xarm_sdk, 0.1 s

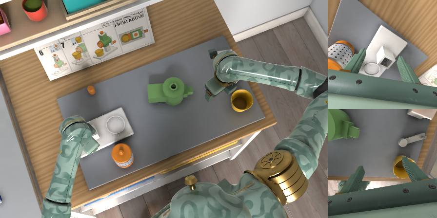R 359 -375 991, 0 -1 -100, 0 -100 1, 87. L 496 82 974, 11 -3 -99, 99 13 11, 72. Base. Camera 109 57 2292, 23 -18 -96, -61 -79 0
right.set_servo_cartesian([359.1, -374.9, 991.2, 179.7, 0.0, 0.2])
right.set_gripper_position(672)
left.set_servo_cartesian([495.6, 81.8, 974.1, 173.8, 2.4, 97.3])
left.set_gripper_position(556)
base.move(0.0, 0.0, 0.0)

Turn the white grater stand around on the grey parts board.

right.set_servo_cartesian([359.0, -374.9, 991.1, 179.8, 0.0, 0.2])
left.set_servo_cartesian([507.7, 59.2, 974.3, 176.8, -4.9, 86.6])
base.move(0.0, -0.1, 0.0)
